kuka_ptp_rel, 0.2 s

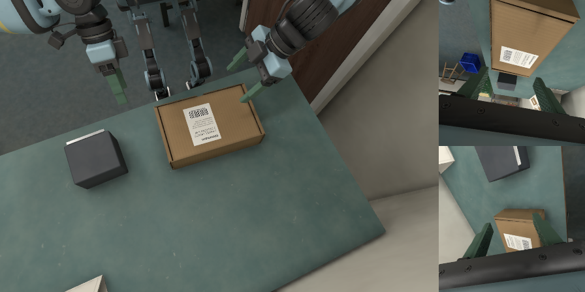R joints 141 49 -86 125 -101 89 -15, 511 -189 189, 53 2 -85, -85 -1 -53, 70. L joints 140 35 -93 85 -54 70 -41, 574 80 204, 1 -57 -82, 100 1 0, 80. Torso joints 309. Base. Camera 883 -95 738, -30 14 -94, 31 95 5

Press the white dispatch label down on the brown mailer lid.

END
